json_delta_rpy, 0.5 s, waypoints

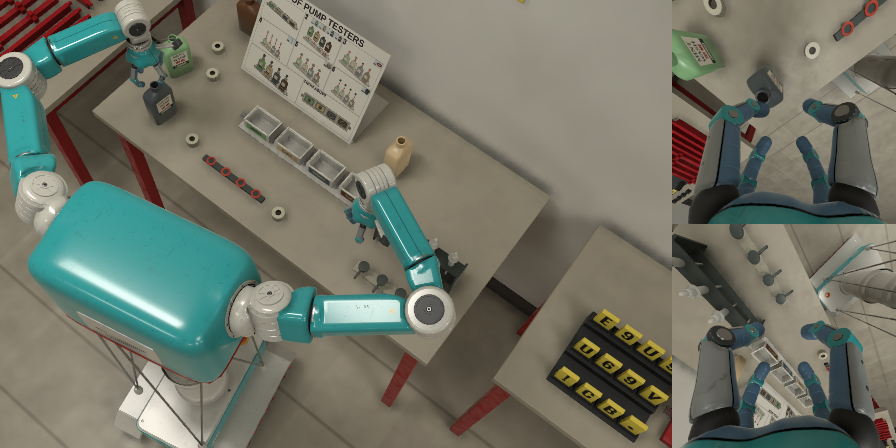R 357 -352 280, 1 1 -100, 0 100 1, 56, tips 0 -37 123, 33 0 123, 0 33 123, -33 0 123. L 510 341 240, -1 0 -100, -14 -99 0, 52, tips 0 36 124, 30 0 124, 0 -30 124, -30 0 124. Base. Camera -336 -534 1796, 40 15 -91, 44 -90 4

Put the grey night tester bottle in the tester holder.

{"right": {"position": {"x": -1.6, "y": -7.3, "z": -1.3}, "rotation": {"roll": -0.2, "pitch": 0.2, "yaw": 0.0}, "grip": 0.28, "thumb": {"thumb_x": 0.0, "thumb_y": 4.9, "thumb_z": 0.3}, "index": {"index_x": -1.8, "index_y": 0.0, "index_z": -0.2}, "middle": {"middle_x": 0.0, "middle_y": -1.8, "middle_z": -0.2}, "ring": {"ring_x": 1.8, "ring_y": 0.0, "ring_z": -0.2}}, "left": {"position": {"x": 18.4, "y": 16.4, "z": -36.5}, "rotation": {"roll": 0.4, "pitch": 0.3, "yaw": -5.3}, "grip": 0.32, "thumb": {"thumb_x": 0.0, "thumb_y": -8.4, "thumb_z": -0.2}, "index": {"index_x": -3.1, "index_y": 0.0, "index_z": -0.8}, "middle": {"middle_x": 0.0, "middle_y": 3.1, "middle_z": -0.8}, "ring": {"ring_x": 3.1, "ring_y": 0.0, "ring_z": -0.8}}}
